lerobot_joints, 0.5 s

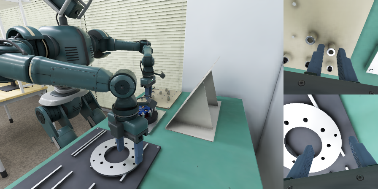R joints 87 38 -100 66 -87 79 -47, 576 -284 54, 0 0 -100, 97 -26 0, 65. L joints 82 49 -98 111 -100 79 64, 412 195 30, 0 0 -100, 0 -100 0, 25. Torso joints 367. Base. Camera 780 -574 363, -44 82 -35, 89 46 -3
{"right_j1.pos": 87.3, "right_j2.pos": 38.0, "right_j3.pos": -99.5, "right_j4.pos": 66.1, "right_j5.pos": -87.5, "right_j6.pos": 78.8, "right_j7.pos": -47.1, "right_grip.pos": 59, "left_j1.pos": 81.8, "left_j2.pos": 49.0, "left_j3.pos": -98.2, "left_j4.pos": 111.4, "left_j5.pos": -100.4, "left_j6.pos": 78.8, "left_j7.pos": 64.1, "left_grip.pos": 22, "t1.pos": 367.3, "forward.pos": 0.0, "left.pos": 0.0, "turn_left.pos": 0.0}

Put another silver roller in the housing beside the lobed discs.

{"right_j1.pos": 87.3, "right_j2.pos": 38.0, "right_j3.pos": -99.5, "right_j4.pos": 66.1, "right_j5.pos": -87.5, "right_j6.pos": 78.8, "right_j7.pos": -47.1, "right_grip.pos": 59, "left_j1.pos": 81.8, "left_j2.pos": 49.0, "left_j3.pos": -98.2, "left_j4.pos": 111.4, "left_j5.pos": -100.4, "left_j6.pos": 78.8, "left_j7.pos": 64.0, "left_grip.pos": 7, "t1.pos": 367.3, "forward.pos": 0.0, "left.pos": -0.1, "turn_left.pos": 0.0}
